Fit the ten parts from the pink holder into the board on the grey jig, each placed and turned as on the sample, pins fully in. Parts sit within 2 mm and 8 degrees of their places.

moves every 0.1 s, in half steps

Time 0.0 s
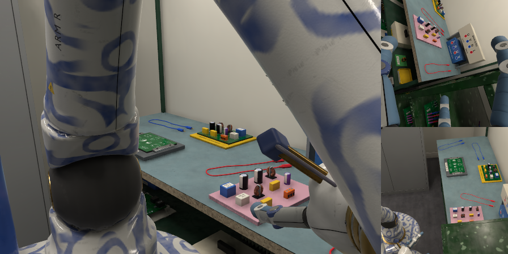C516 R536539338511525596591458501142t500418647i571541647m429541647e486466314

hold
R500496500t500506500i495497500m505497500
R500490500t500512500i490494500m510494500
R500490500t500511500i490494500m510494500
Rt500509499i491495499m509495499
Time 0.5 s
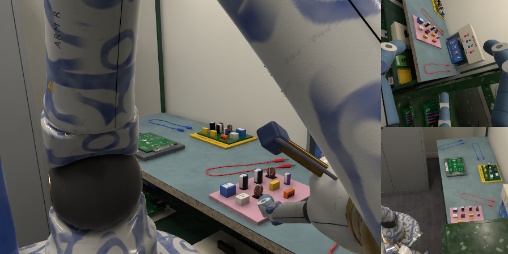C516 R536538338511525596591458501124t500430647i560535647m440535647e486465315

Rt500506500i491495500m509495500
Rt500505500i490495500m510495500
Rt500506500i490494500m510494500
Rt500507500i490494500m510494500
Rt500508500i490494500m510494500 B500501500
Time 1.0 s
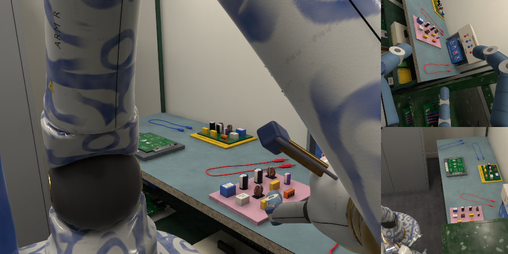C516 R536538338511525596591458501095t500440647i546527647m454527647e486465315

Rt500508500i490494500m510494500 B501506500
Rt500508500i490494500m510494500 B502514500
Rt500508500i490494500m510494500 B503523500
Rt500508500i489494500m511494500 B504531500
Rt500510500i489494500m511494500 B506538500
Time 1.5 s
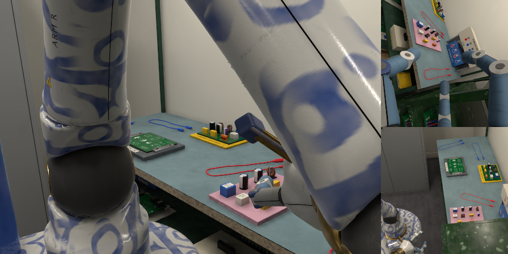C516 R532538348511525596591458501064t500453647i531518647m469518647e482465323

Rt500512500i489494500m511494500 B507544500
Rt500512500i494496500m506496500 B507550500
Rt500512500i495497500m505497500 B508555500
Rt500513500i496498500m504498500 B508558500
Rt500502500i496498499m504498499 B509560500
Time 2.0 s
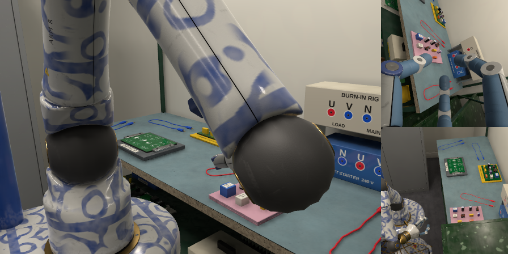C516 R521538374511525596591458501036t500472647i521513647m479513647e471465348

Rt500509497i486492494m514492494 B509563500
Rt500504500i500499500m500499500 B509564500
Rt500507498i495497498m505497498 B509563500
Rt500498501i506504502m494504502 B509562500
Rt500500501 B509559500
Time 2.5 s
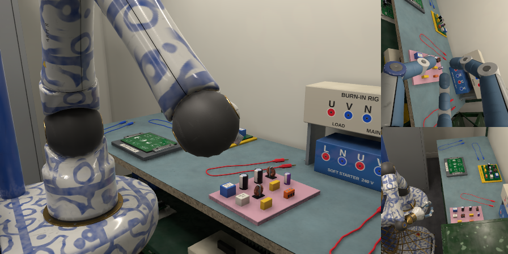C516 R508538404511525596591458501026t500476646i517510645m483510645e458465378

Ri505503502m495503502 B508556500
B507551499
B506546499
B506539500
B505532500
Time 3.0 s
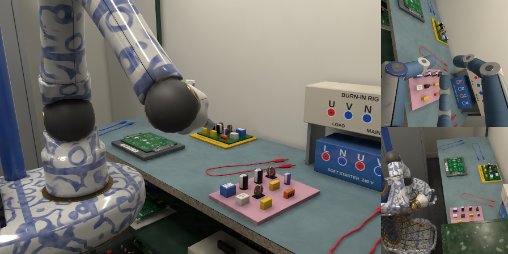C516 R498538427511525596591458501031t500476647i521512647m479512647e448465402

B503524500
B502516500
B501508500
hold
hold
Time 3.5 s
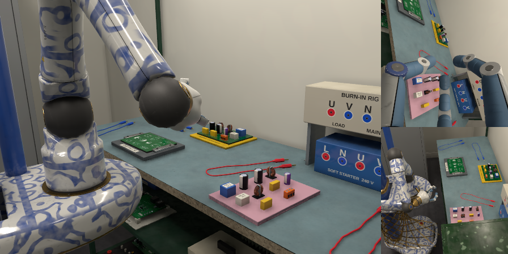C516 R496538432511525596591458501031t500476647i521512647m479512647e445465409

hold
hold
R501502502497498499500
R501508502495496498500
R505520504488490495500
R508534507481482490500
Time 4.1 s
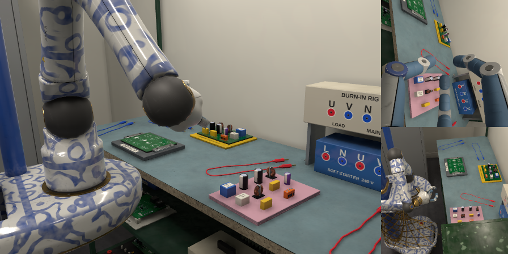C516 R496540432508529595590457506031t500476647i521512647m479512647e446465409

R512550509472472486500
R517562509464464481500
R521566504462460478500
R524564502460456474500
R528562501459454472500
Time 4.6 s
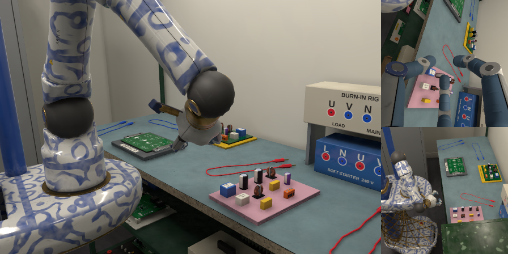C516 R500556434486556582573450547031t500476647i521512647m479512647e453468409

R534558499461452471500
R541554495463450470500
R545548495465448469500
R555542499465446467500
R560538501467444466500
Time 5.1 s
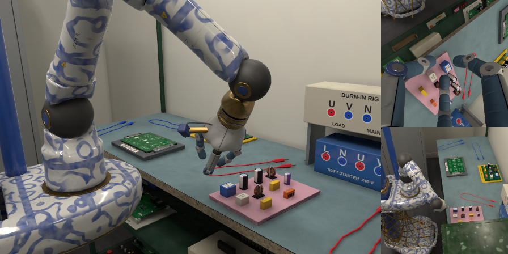C516 R511571432475583549528458586031t500476647i521512647m479512647e463470412

R565532505470442466500
R572524510470442466500
R577518519472440465500
R580512524473440464500
R578506530475442468500
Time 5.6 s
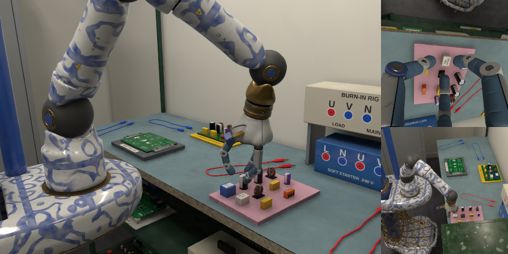C516 R530578434486598514468482593031t500476647i521512647m479512647e471472419

R570502532480450472500
R551506529486464478500
R531512519490478487500
R514524508494488494500
R504530503498496497500
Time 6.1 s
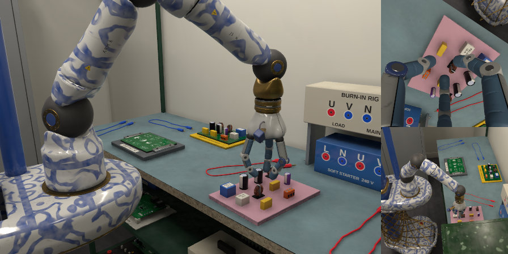C516 R543581440499600500440499580031t500476647i521512647m479512647e477474424

R500528500
R499518498
R499510498500500500500
hold
hold
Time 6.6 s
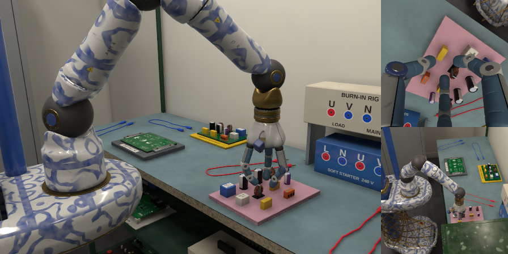C516 R543585440500600500440500580031t500476647i521512647m479512647e478476424

hold
R502502503500502500500
R503508505500504500500
R504522507500504500500
R503532505
R504538503500502500500
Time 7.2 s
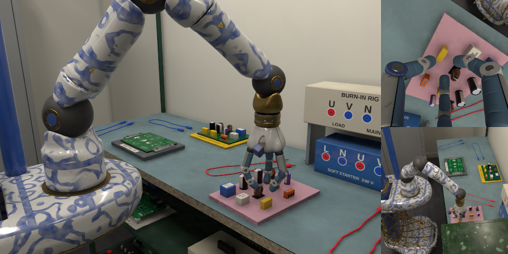C516 R543590441500600500442500581031t500476647i521512647m479512647e481478425

R500540500
R500540500
R498536501
R500526500
R499514498t500503500i497498500m503498500
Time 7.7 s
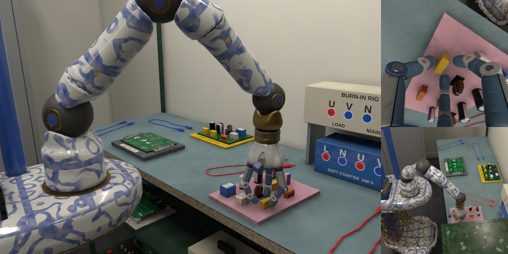C516 R543599441500600500442500582031t500476647i521512647m479512647e486482424

R500506500t500506500i496497500m504497500
R500504500i495497500m505497500
Rt500506500i495497500m505497500
Rt500505500i495497500m505497500
Rt500501499i498499499m502499499
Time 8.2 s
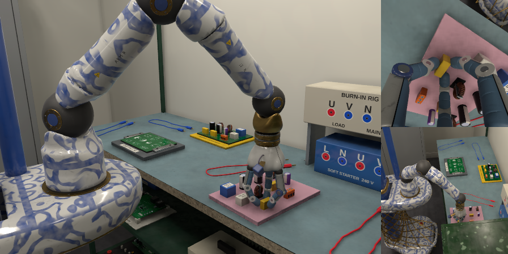C516 R544600441500600500442500582019t500483647i516509647m485509647e486482424

Rt500509495i488493493m511493493
Rt500518490i479487486m521487486
Rt500524486i475484481m526484481
Rt500523487i479485483
Ri482486485
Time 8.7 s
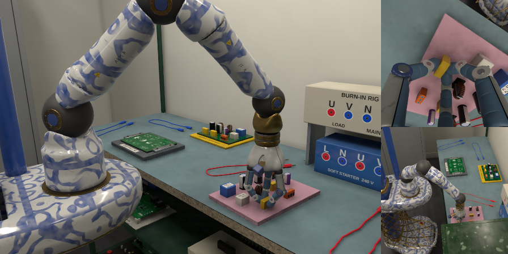C516 R544600441500600500442500582007t500484646i506507642m495507643e486483424

Rt500523487
hold
R500498500
R500488500
R500474500
R500454500
R498442501501500497500
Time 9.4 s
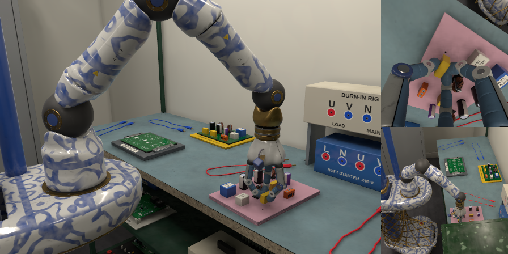C516 R544595441500600500442500582007t500484646i506507643m495507643e484480425

R491444509500504488500
R481454520501506477500
R469474538505512468500
R453490556507520464500
R435498577512526473500
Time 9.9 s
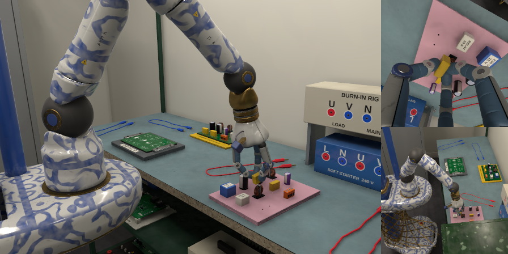C516 R538586448522598501451510587007t500484646i506507643m495507643e468468431

R423500596518530483500
R416500604521534497500
R414500609524536505500
R414500612522536511500
R413500615523536512500
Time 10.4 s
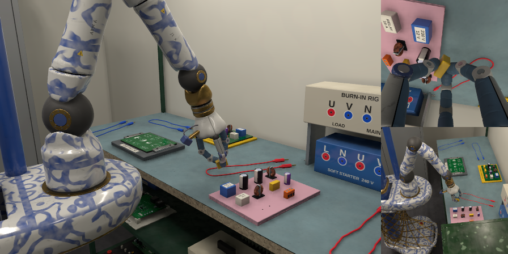C516 R517585476528595511480495598007t500484646i506507643m495507643e455462445

R412502613522536515500
R413502615520536516500
R411502616519534517500
R413500615519534517500
R411500616520536519500
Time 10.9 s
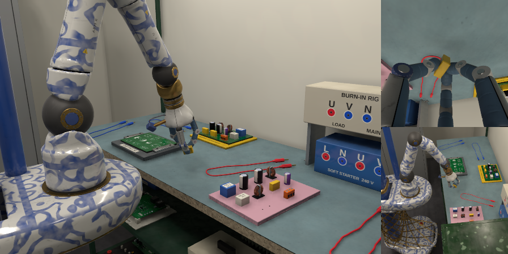C516 R494585506521596520513477597007t500484646i506507643m495507643e448461455

R413502615518536520500
R414502617516534521500
R412502618516534521500
R413502615514536522500
R413500615512536521500e490520560
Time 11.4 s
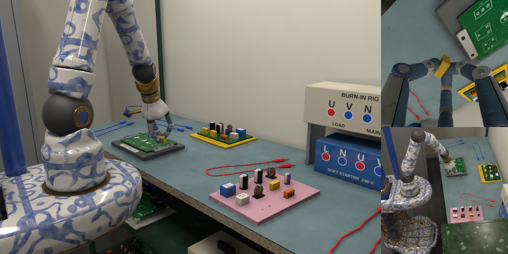C516 R473585533514595527544470585007t500484646i506507643m495507643e445464469

R415500614507536521500
R418502612503534521500
R427504603487530521500
R440510589470526521500
R455522566461520517500
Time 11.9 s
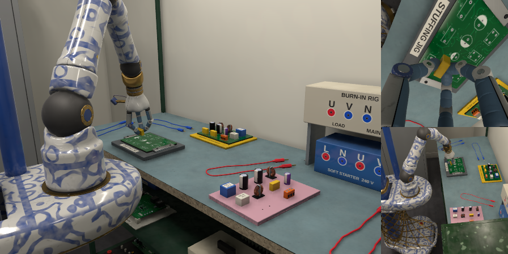C516 R450586562503598518574486566007t500484646i506507643m495507643e442473489

R470532544463512512500
R483530523476506506500
R494522510489502504500
R501512502
hold
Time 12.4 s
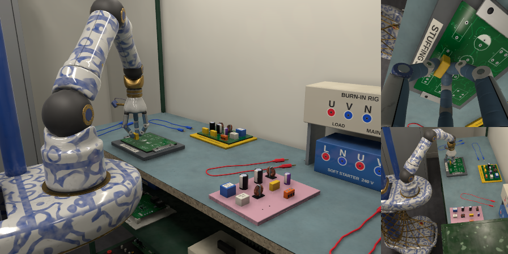C516 R446593568497600498578504563007t500484646i506507643m495507643e442485502

R500500500
hold
hold
R499502503499502503500
R498506505
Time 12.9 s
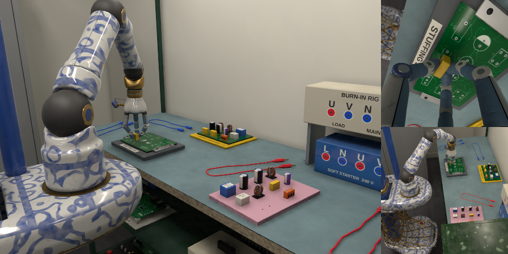C516 R446593568496600498578504562007t500484646i506507643m495507643e443485502

R500508504
R498510501
R500510500
R500510500
R500510500
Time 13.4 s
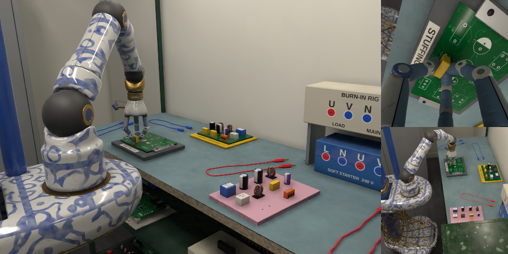C516 R445596569496600498578505562007t500484646i506507643m495507643e443487503

R499510498
R499510498
hold
R500502500
R500500500
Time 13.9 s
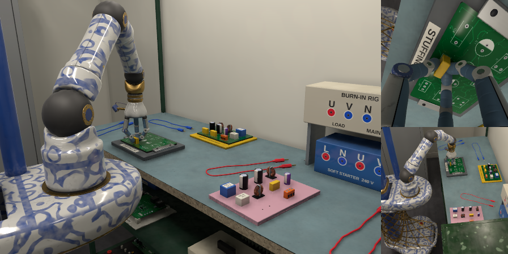C516 R445597569496600498578505562007t500484646i505507642m495507642e443487504

hold
hold
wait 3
Rt500512494i490492493m510492493
Rt500501500i499500500m501500500
R502500499t500499500i501500500m499500500
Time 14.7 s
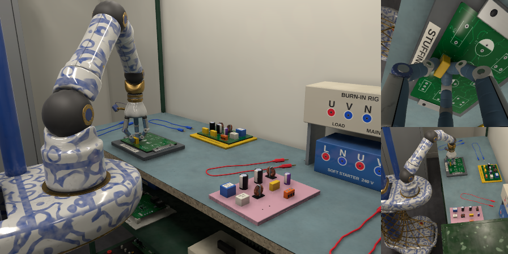C516 R445597569496600498578505562009t500483647i506508643m494508643e443487504

Rt500499500i501501500m499501500
Rt500498499i502500499m498500499
Rt500498500i502501500m498501500
Rt500495500i507502502m493502502
Ri509502503m491502503
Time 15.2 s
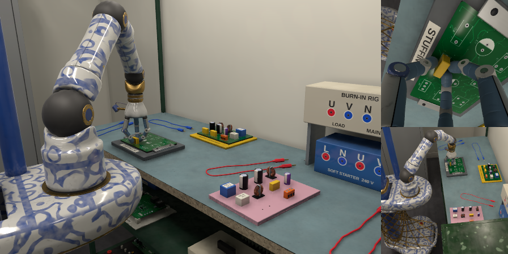C516 R445597568496600498578505562018t500478646i511510644m489510644e443487504

Ri509502503m491502503
Ri506501502m494501502
R500492500i504501501m496501501
R500482500
R501468497503500501500t500495500i506503500m494503500
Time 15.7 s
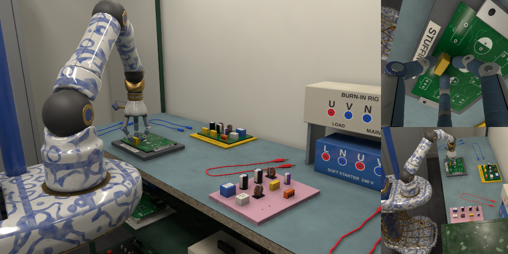C516 R445595568496600498578504562029t500476646i519512646m481512646e443487503

R505454493508498498500t500489500i511506500m489505500
R515454478518492495500t500486500i514507500m486507500
R527466458531484490500
R543482430537474484500
R560492407536466478500t500498500
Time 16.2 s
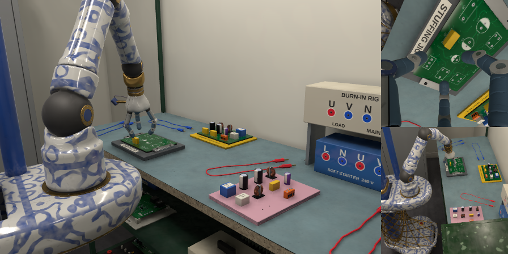C516 R453587558504598521568482571060t500462646i533519646m467519646e443473488

R570498392523460476500
R576500386507456476500
R579500383495456475500
R582500384487456477500
R582500384484456479500
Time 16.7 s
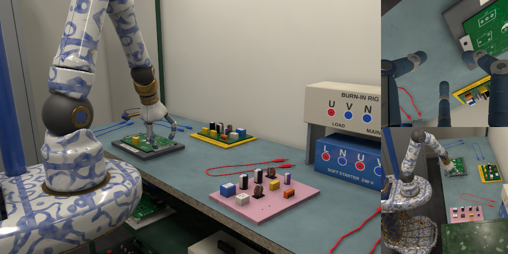C516 R474587529514595528530469590061t500461646i534519646m466519646e446463467

R581500386482458480500
R580500385480458481500
R580500385478456485500
R583500385476456486500
R584498384476456486500
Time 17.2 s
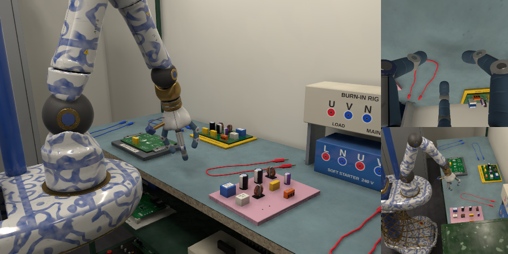C516 R495587498519597518488484598061t500461646i534519646m466519646e450461452

R581498386477456488500
R583498385476456490500
R580500389477458497500
R578500397477460508500
R567502415478466519500
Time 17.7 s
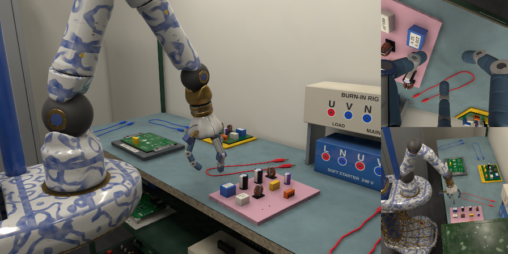C516 R515587470515599506451502587061t500461646i534519646m466519646e458463441

R554510436482474526500
R533516461489484525500
R516516480494492515500
R505512493497496506500
hold
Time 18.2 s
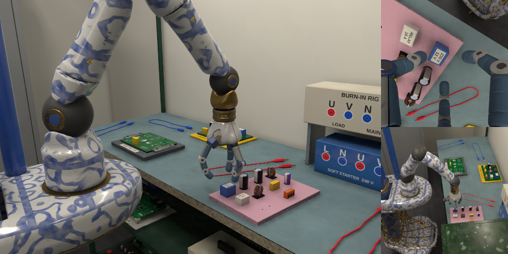C516 R521590462500600500441500581061t500461646i534519646m466519646e471469435

hold
hold
hold
R502504499
R503508501
R503516501
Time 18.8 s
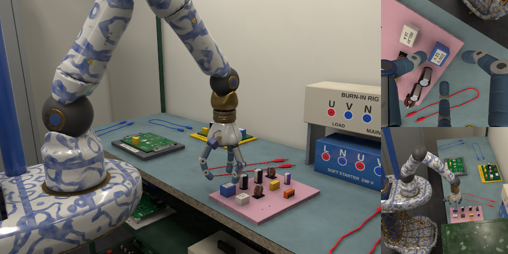C516 R521591462500600500441500581061t500461646i534519646m466519646e472469436

R502524499
R500530500
R500528500
R500520500
R499512498t500503500i498499500m502499500
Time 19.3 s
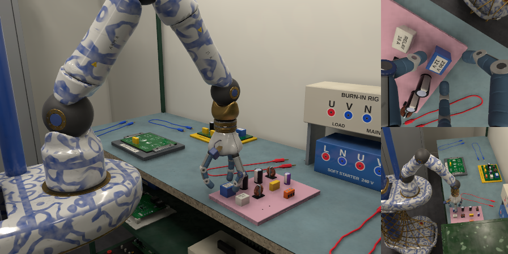C516 R521598462500600500442500581061t500461646i534519646m466519646e476472436

R500508500t500505500i496498500m504498500
hold
R500502500t500505500i496498500m504498500
Rt500505500i496498500m504498500
Rt500505500i496498500m504498500
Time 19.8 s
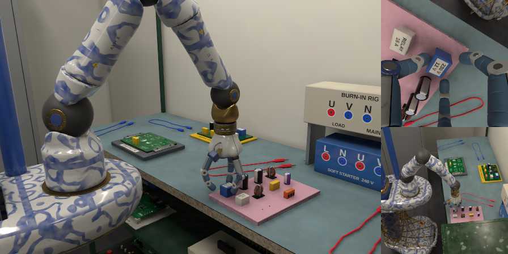C516 R521599462500600500442500581049t500468647i529516646m471516646e477473436

Rt500500501i496498500m504498500
Rt500499500i496498500m504498500
Ri496498500m504498500
Ri496498500m504498500
Ri496498500m504498500
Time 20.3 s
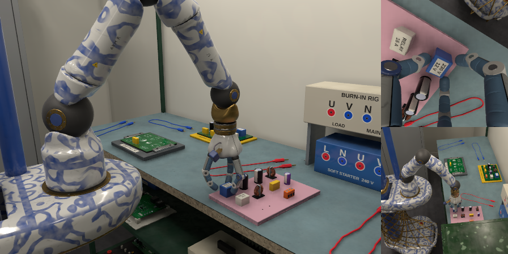C516 R521599462500600500442500581041t500468647i523513646m477513646e477473436

Ri496498500m504498500
Ri496498500m504498500
Ri496498500m504498500
Ri496498500m504498500
Ri501500500m504497500
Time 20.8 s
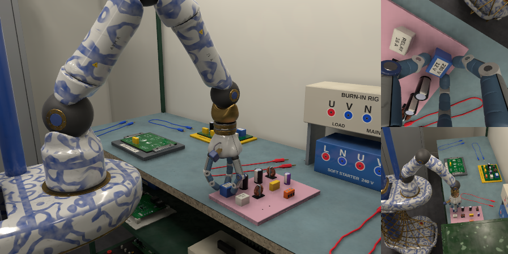C516 R521599462500600500442500581034t500468647i518511647m482511647e477473436

Rt500501500i500499500m500499500
Rt500510497i489493495m510494495
Rt500520493i478487488m520488488
Rt500526489i473484481m527484481
Rt500525489i480485485m520485485
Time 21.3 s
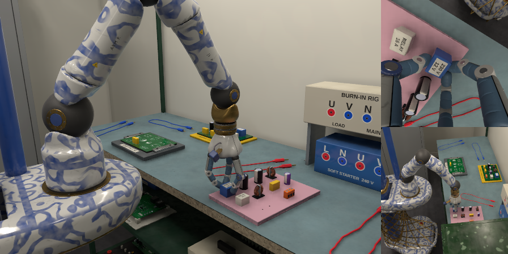C516 R521599462500600500442500581019t500469647i507509642m494509642e477473436

Rt500528487i487485489m513484489
Rt500526489i483485486m516485486
hold
hold
R498488501
R498476501
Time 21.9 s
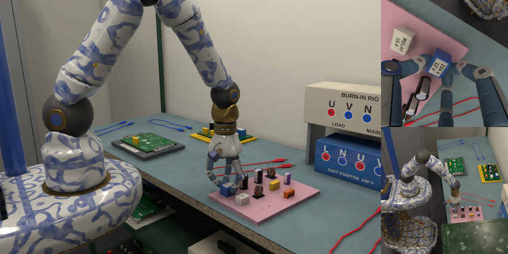C516 R521598462500600500442500581018t500470646i506509642m494509642e477472436

R500456500
R501444502
R497442506502504495500
R492450518503508489500
R479468541510518481500
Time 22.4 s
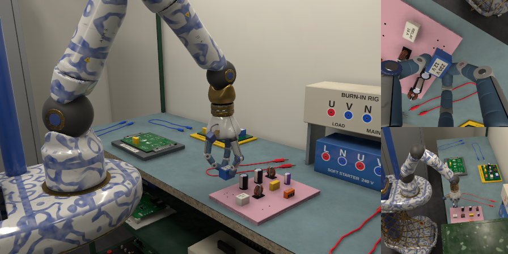C516 R520586463504600501444502583018t500470646i506509642m494509642e466466437

R469486568515528473500
R456496593522538474500
R449498611526544481500
R447500619528548493500
R446500624528548505500
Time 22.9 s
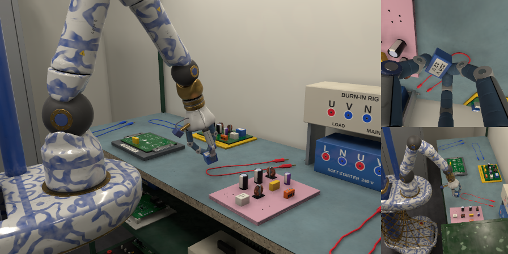C516 R510584488525596514475493596018t500470646i506509642m494509642e453461447

R447500626526548513500
R447500626523548517500
R448500628521548518500
R447500626520546519500
R447500626520546519500
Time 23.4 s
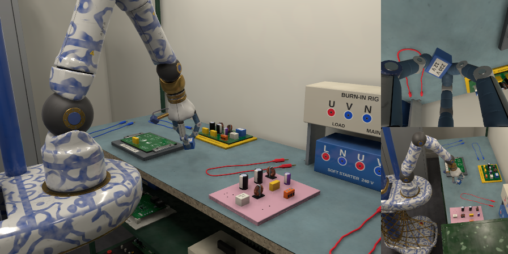C516 R496584521520595523519473594018t500470646i506509642m494509642e453464462

R448500625518548520500
R448500628513548523500
R449502627505548525500
R452510623489546529500
R455518617475544530500
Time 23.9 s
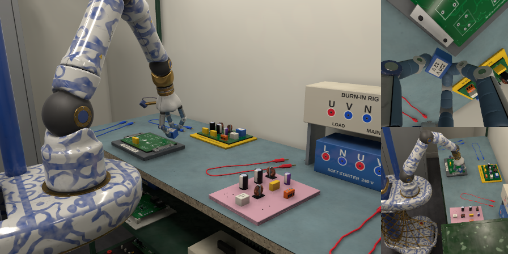C516 R482585554510597521562478575018t500470646i506509642m494509642e453472482

R467530594469536526500
R476536568468526520500
R487532539477514513500
R495522516490506506500
R499510503
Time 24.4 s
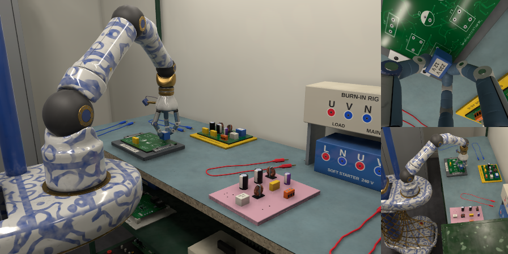C516 R475592569496600497578505562018t500470646i506509642m494509642e456491502

R500502500
hold
hold
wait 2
R500500500
R499502498498500501500
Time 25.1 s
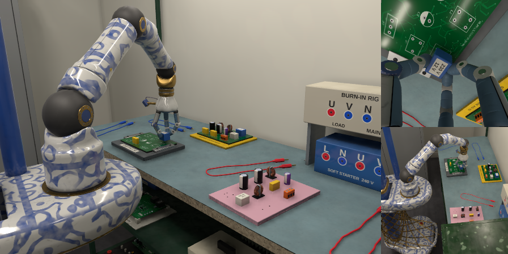C516 R475593569496600497578505562018t500470646i506509642m494509642e456491503

R498504497
R499504498
R499506498t500525490i484484486m517485485
R500506500
R500508500
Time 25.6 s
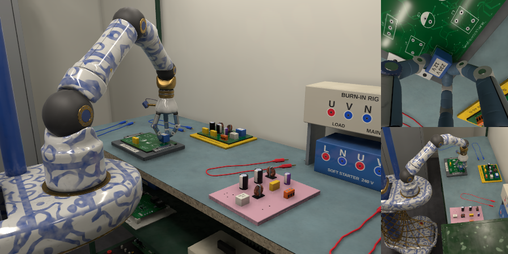C516 R475595568496600496578506562018t500470646i506509642m494509642e457492503

R500508500
R502506499
hold
R500500500
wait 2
R500502500t500513496i491491494m509492494
Rt500499500i499500500m501500500
Ri501500500m499500500
Rt500499500i501501500m499501500
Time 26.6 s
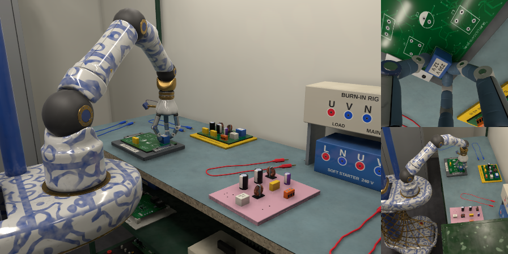C516 R475596569496600496578506562022t500467647i507510643m493510643e457493504

Rt500499500i502501500m498501500
Rt500498500i502501500m498501500
Rt500491500i516506502m484506502
Rt500489500i524509503m477509503
Rt500493500i521507503m480507503
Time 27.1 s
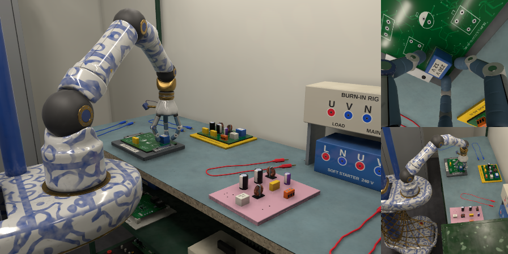C516 R475596569496600496578505562050t500458647i524516645m476516645e457493504

Rt500499500m488504502
Rt500503500m494502501
Rt500504500i502501501
R500492500t500504500m498500500
R500482500
